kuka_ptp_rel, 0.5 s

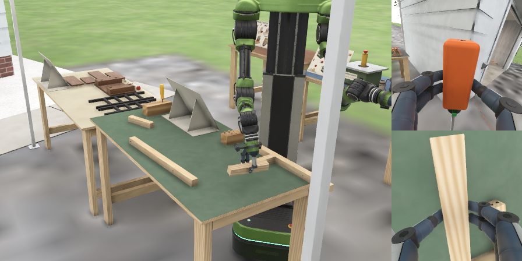R joints -11 26 71 11 -70 156, 641 -102 883, -16 -11 -98, -82 -54 19, 31, tips 0 -25 145, 12 23 146, -12 23 146. L joints 11 36 86 -56 -50 143, 702 554 1274, -1 99 -11, 100 2 8, 35, tips 0 27 145, 12 -25 146, -12 -25 145. Torso joints 688. Base. Camera 2466 94 1815, -90 -22 -38, -24 97 0

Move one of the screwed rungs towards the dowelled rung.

R: PTP_REL {A1 -10.52, A2 -2.36, A3 -1.55, A4 2.12, A5 10.70, A6 -0.13}
R: GRIP(16.5)
L: GRIP(20.1)
